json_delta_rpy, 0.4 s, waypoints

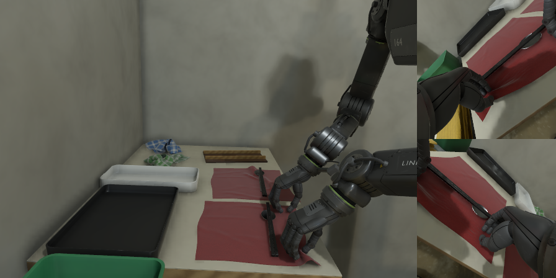R 359 -28 11, -1 3 -100, 100 -2 -1, 10, tips 13 32 102, 17 53 104, 3 55 104, -10 55 102, -23 56 92. L 362 153 11, -1 -3 -100, -100 1 1, 10, tips 14 -32 102, 17 -54 104, 3 -56 104, -10 -55 102, -23 -57 92. Base. Camera 529 714 373, 5 -97 -24, -100 -6 2

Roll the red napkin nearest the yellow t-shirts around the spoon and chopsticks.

{"right": {"position": {"x": 3.6, "y": -0.5, "z": -1.3}, "rotation": {"roll": 0.0, "pitch": 0.1, "yaw": -0.1}, "grip": 0.08, "thumb": {"thumb_x": -1.1, "thumb_y": -5.0, "thumb_z": 3.2}, "index": {"index_x": 0.8, "index_y": -1.1, "index_z": 2.1}, "middle": {"middle_x": 0.0, "middle_y": -3.1, "middle_z": 2.3}, "ring": {"ring_x": 0.0, "ring_y": -2.3, "ring_z": 0.0}, "little": {"little_x": -0.1, "little_y": -2.5, "little_z": 0.0}}, "left": {"position": {"x": 3.3, "y": -0.2, "z": -2.3}, "rotation": {"roll": 0.0, "pitch": 0.1, "yaw": 0.0}, "grip": 0.00, "thumb": {"thumb_x": 0.6, "thumb_y": -11.3, "thumb_z": -4.0}, "index": {"index_x": 0.0, "index_y": 8.2, "index_z": -1.7}, "middle": {"middle_x": 0.0, "middle_y": 6.1, "middle_z": -0.4}, "ring": {"ring_x": 0.0, "ring_y": 4.8, "ring_z": 0.0}, "little": {"little_x": 0.0, "little_y": 4.8, "little_z": 0.0}}, "base": {"forward": 0.0, "left": 0.2, "turn_left": 0.0}}
